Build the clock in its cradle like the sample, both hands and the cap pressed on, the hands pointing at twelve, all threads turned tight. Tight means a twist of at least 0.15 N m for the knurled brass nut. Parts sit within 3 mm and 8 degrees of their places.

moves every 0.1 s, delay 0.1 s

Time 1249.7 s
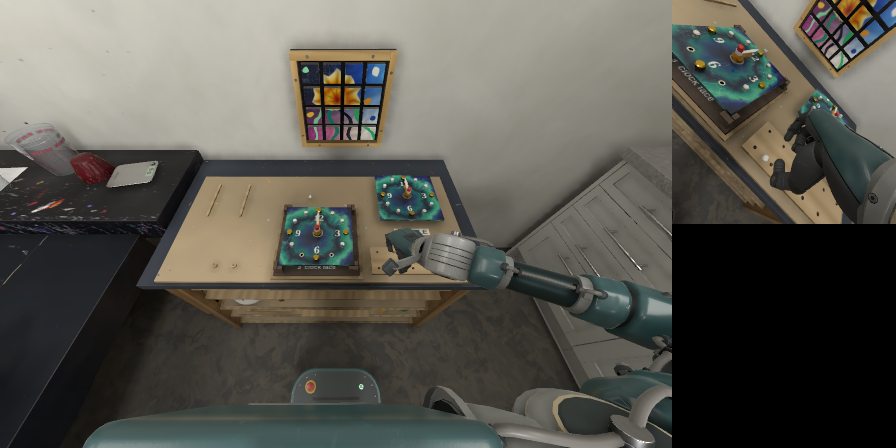C554 R537640324500600500473500596029t518518616i516580620m505545591r490540566l478540559e616578261 E500554

Rt498471507i506525504m501557535
Ri506512499m502541516
Rt499492498i504504499m501526501
Rt499497499m500511499
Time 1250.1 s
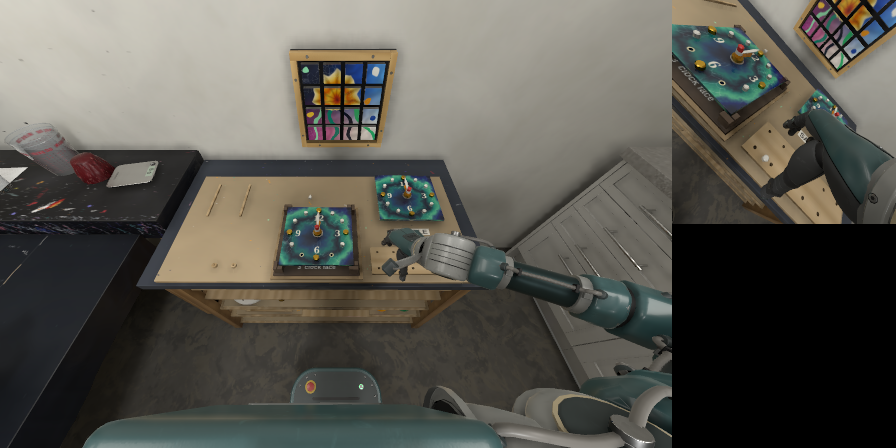C554 R537640324500600500473500596096t516489623i523603625m506600626r490540566l478540559e616578261 E500554

hold
hold
R499501499500502500500t500505501i500499500m500499500
R499503499500503500500t500512501i500493501m500493500
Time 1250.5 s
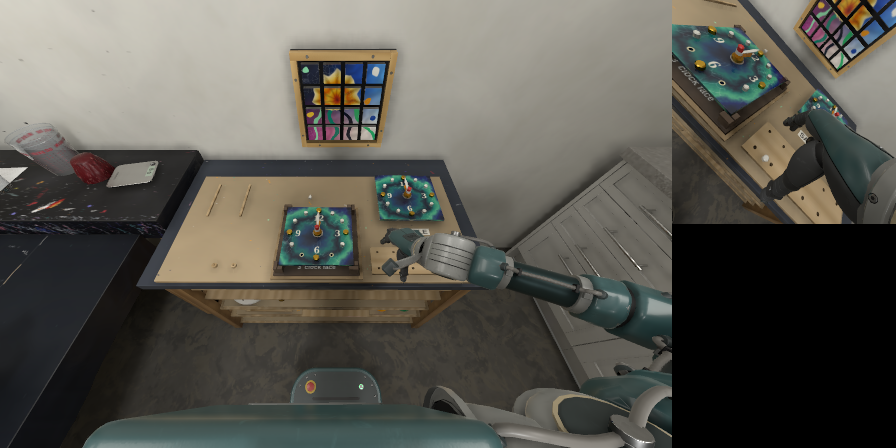C554 R537641324500600500473500596096t515488623i524606624m506606625r490540566l478540559e616578261 E500554

R499504499500503500500t500516501i500488501m500488500
R500504499500503500500t500513500i500486500m500488500
R500505499500504499500t500513500i500488500m500488500
R499505499500504499500t500514500i500488500m500488500
